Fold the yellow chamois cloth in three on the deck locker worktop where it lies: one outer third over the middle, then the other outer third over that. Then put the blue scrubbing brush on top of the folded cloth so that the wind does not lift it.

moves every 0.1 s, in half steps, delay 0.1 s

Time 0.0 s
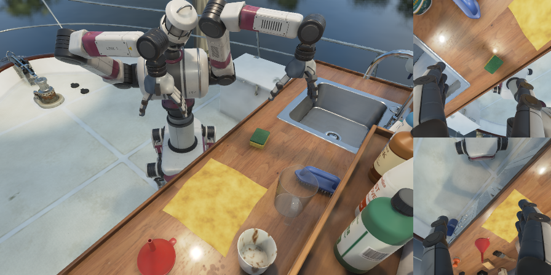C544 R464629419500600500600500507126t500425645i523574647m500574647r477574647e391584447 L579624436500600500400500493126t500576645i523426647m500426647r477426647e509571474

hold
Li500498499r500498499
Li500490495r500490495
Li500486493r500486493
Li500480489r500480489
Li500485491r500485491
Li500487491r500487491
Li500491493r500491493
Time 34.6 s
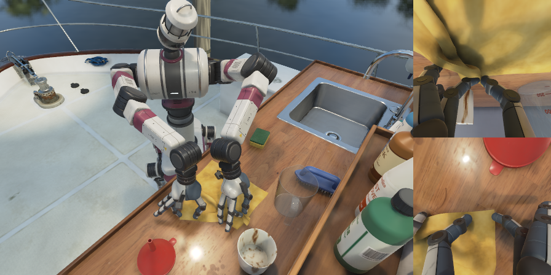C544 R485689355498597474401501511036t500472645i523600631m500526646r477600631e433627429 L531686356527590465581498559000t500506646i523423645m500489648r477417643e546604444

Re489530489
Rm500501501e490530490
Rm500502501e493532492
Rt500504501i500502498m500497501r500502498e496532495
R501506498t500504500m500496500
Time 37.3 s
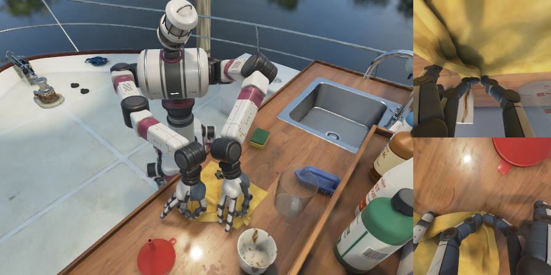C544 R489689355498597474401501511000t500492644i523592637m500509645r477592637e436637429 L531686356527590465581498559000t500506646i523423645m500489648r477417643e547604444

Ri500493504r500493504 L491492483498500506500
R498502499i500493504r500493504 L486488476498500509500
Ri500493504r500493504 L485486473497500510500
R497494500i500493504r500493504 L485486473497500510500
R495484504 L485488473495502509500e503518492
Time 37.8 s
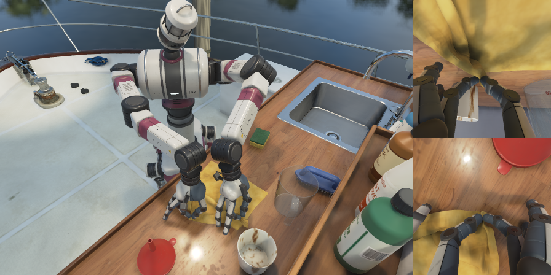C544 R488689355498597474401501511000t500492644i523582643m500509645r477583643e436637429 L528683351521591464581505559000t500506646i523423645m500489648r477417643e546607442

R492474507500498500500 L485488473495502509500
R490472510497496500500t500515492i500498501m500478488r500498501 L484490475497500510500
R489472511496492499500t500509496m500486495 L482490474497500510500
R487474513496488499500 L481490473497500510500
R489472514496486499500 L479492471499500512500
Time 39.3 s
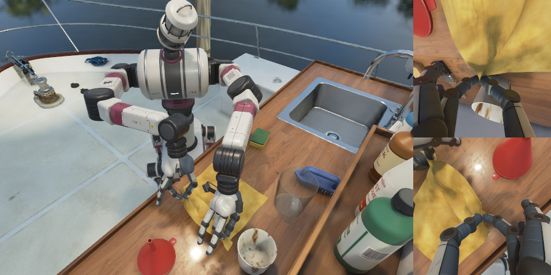C544 R482671362507593463401502486000t500491645i523578645m500509646r477578645e409625424 L516676333499591459577527558000t500506646i523423645m500489648r477417643e535621434

hold
hold
R505498506501492498500e492508497 L510508510500504500500
R509496512501482496500 L518514519501508498500
R511498516499480494500 L522516524503508500500
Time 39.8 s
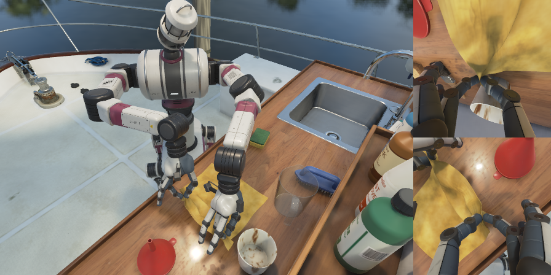C544 R483671363509593464402503482000t500491645i523578645m500509646r477578645e409625424 L517677334498591459578527556000t500506646i523423645m500489648r477417643e537620435

R512496517501480493500 L519514525502508501500
R511498519502480491500 L520512526499510502500
R512502517500480490500 L523512526499510502500
R512504514500482490500 L523510526498508503500
R512504514501484488500 L522508527496508505500
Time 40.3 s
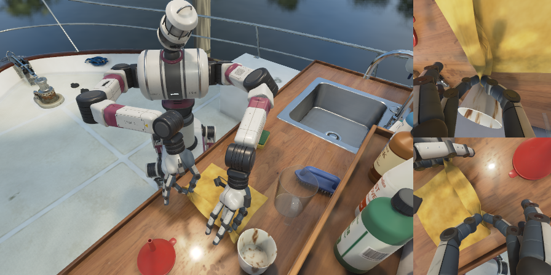C544 R486670368523591466407510464000t500491645i523578645m500509646r477578645e403627423 L522681341494591459582528550000t500506646i523423645m500489648r477417643e549616439

R512506517497486488500 L522508530496508502500
R512510517493488489500 L522508527496508502500
R512510517490490490500e478520498 L520510526497508500500
R513510515490492490500 L523512526500506500500e537504518
R512510517489492491500 L520514526500506500500e535504520
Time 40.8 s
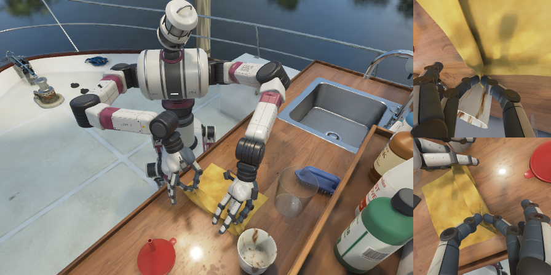C544 R490672372535587465413517453000t500491645i523578645m500509646r477578645e397631423 L528683348490589456585530542000t500506646i523423645m500489648r477417643e561613446

R510510513491494493500 L517516523499506502500
R508506509494496495500 L510506513
hold
hold
L500502500
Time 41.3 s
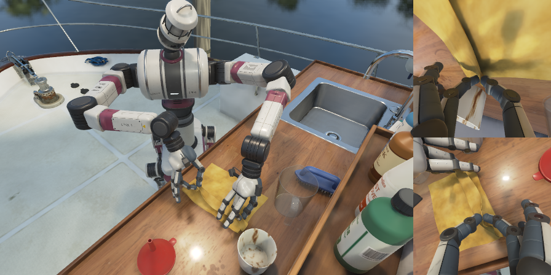C544 R492674374541583461416517449000t500491645i523578645m500509646r477578645e393633423 L531685352488589456586531540000t500506646i523423645m500489648r477417643e567613449

hold
hold
R504502505492492501500 L500500500501498498500t500489494i500497499m500518491r500493496
R507506511482484504500 L498500499502496497500t500502498i500490495m500505496
R510508513478480506500 L497500498506492495500t500517499i500482490m500490498r500487491
R510506513478480506500 L497500498508488493500t500521499i500483489m500485499r500484487
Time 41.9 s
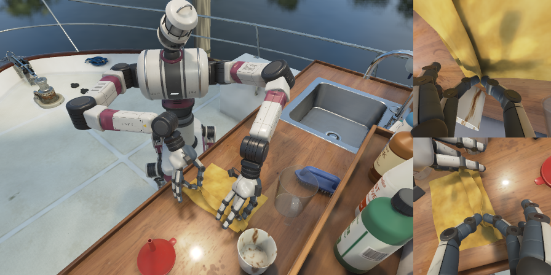C544 R493674376542580457420511442000t500491645i523578645m500509646r477578645e392633423 L531685352490590457586529542001t500507645i523417642m500489647r477413641e566613449

R507506513481478505500 L495502496513480490500t500521499i500487491m500483500
R505506514482476507500 L494502495517474488500t500512500i500491493m500490501
R503506512484476508500 L491504495518472486500m500496500r500494495
R505506514485476509500e493504499 L492504494518472486500i500496497
R503504515485476509500e493504499 L494502495517476488500r500497497
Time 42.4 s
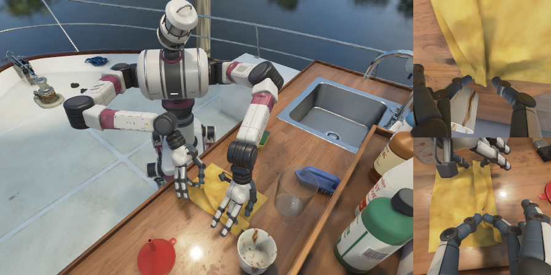C544 R495676379547575453434495425000t500491645i523578645m500509646r477578645e390633423 L530686351507595470577514562037t500528645i523399630m500473647r477401632e554612443

R502504514487474510500e492502501 L496502499513480490500r500498498
R502504514487474510500 L507500511506488492500
R503506515487476510500 L517500523501494496500
R502506514488474509500 L524500531498498496500r500499499
R502506514491472508500 L526500532498498496500
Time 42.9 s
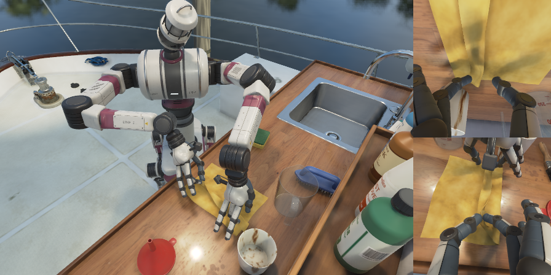C544 R495677383550574455454479414000t500491645i523578645m500509646r477578645e388633423 L532686354517596478569504572037t500528645i523397629m500473646r477398630e546612440

R502508514491472508500t500512495m500484493 L524500531501498496500
R503510515494472508500t500511495m500486493 L527500531501496496500
R503514515494472508500 L527500531e528484519
R503514512495472506500m500486494 L526498532500498497500e530484520
R503514512497472508500 L524496531498498496500e522480520
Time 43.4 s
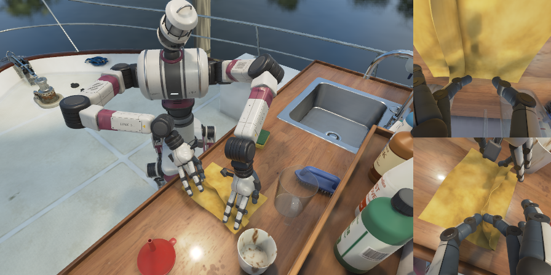C544 R496680387556575464479470407000t500491645i523578645m500509646r477578645e386633424 L539686363521595478568502574037t500528645i523397629m500473646r477397629e553606445

R501514511496470505500 L525496530499496494500e521482522
R499514512498470503500 L525496530
R499516512499470502500 L525492530500498497500
R500518513500470500500e493528499 L524492528500498497500
R498518509499472502500e496528499 L523494523501498496500
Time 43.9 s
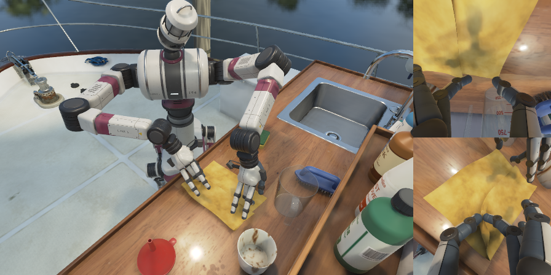C544 R496684391561576478506468406000t500491645i523578645m500509646r477578645e384636424 L546685371525594477566501575037t500528645i523397629m500473646r477397629e560601451

R498512506499482502500 L513496513
R500502503500494500500
L502500501
L500502500
hold
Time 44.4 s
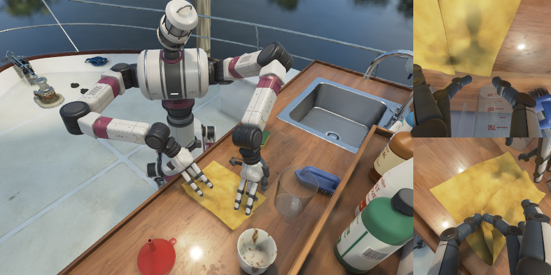C544 R496686392563576484516468407000t500491645i523578645m500509646r477578645e383640423 L548684373526594478565499576037t500528645i523397629m500473646r477397629e562599454

hold
Rt500508496i500503498m500489495r500502499
R499500502t500497499i500511494m500500499r500511494
Rt500485500i500518489m500513501r500518489
Rt500482500i500514491m500518501r500516490
Rt500484500i500513491m500517501r500513491
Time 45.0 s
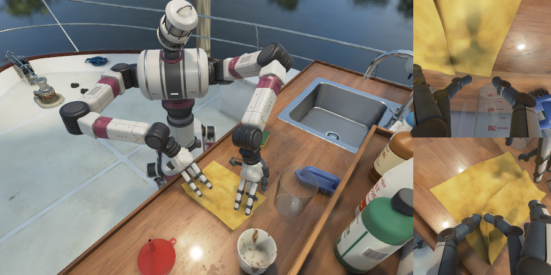C544 R496686392563576484516468407012t500485645i523591638m500514646r477591638e383640423 L548684373527594478565499576037t500528645i523397629m500473646r477397629e561599454

Rt500490500i500510492m500509500r500509492
hold
Rt500498500m500501500
R500500503i500503497
R499500504500498503500i500503498
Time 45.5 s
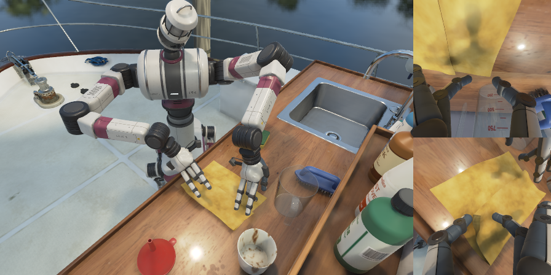C544 R496686392563576484516468407037t500472645i523599632m500526646r477602629e383640423 L548684373527594478565499576037t500528645i523397629m500473646r477397629e561599454

R497500508499494507500
R499500512500490510500i500503497r500500501
R498500516500488513500
R495500519502488514500i500501499r500500501
R494500521502486517500
